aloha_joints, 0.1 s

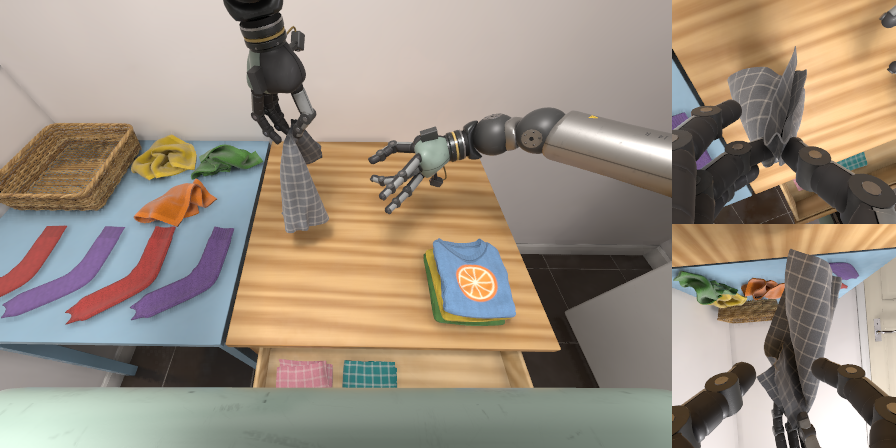R joints 88 55 -103 94 -19 44 -26, 577 -91 1023, 0 93 -38, -100 1 1, 39, tips 0 -30 145, 23 102 129, 0 27 147, -23 103 129. L joints 137 16 -129 91 -56 46 -129, 564 78 1129, 0 -13 -99, -43 -89 12, 1, tips 0 7 143, 23 -39 153, 0 -12 145, -23 -25 147. Torso joints 727. Base. Head 0 54. Camera 128 -1 1444, 58 0 -82, 0 -100 0
[2.385, 0.276, -2.251, 1.588, -0.975, 0.808, -2.258, 0.01, 0.000, 0.007, 0.143, 0.023, -0.039, 0.153, 0.000, -0.012, 0.145, -0.023, -0.025, 0.147, 1.538, 0.951, -1.800, 1.648, -0.339, 0.766, -0.461, 0.31, 0.000, -0.030, 0.145, 0.023, 0.102, 0.129, 0.000, 0.027, 0.147, -0.023, 0.103, 0.129, 0.727, 0.000, 0.000, 0.000, 0.001, 0.950]

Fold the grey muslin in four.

[2.401, 0.267, -2.275, 1.594, -0.945, 0.822, -2.383, 0.00, 0.000, 0.002, 0.141, 0.023, -0.039, 0.153, 0.000, -0.006, 0.143, -0.023, -0.025, 0.147, 1.538, 0.952, -1.801, 1.648, -0.339, 0.766, -0.462, 0.31, 0.000, -0.030, 0.145, 0.023, 0.103, 0.129, 0.000, 0.028, 0.147, -0.023, 0.103, 0.129, 0.727, 0.000, 0.000, 0.000, 0.003, 0.950]
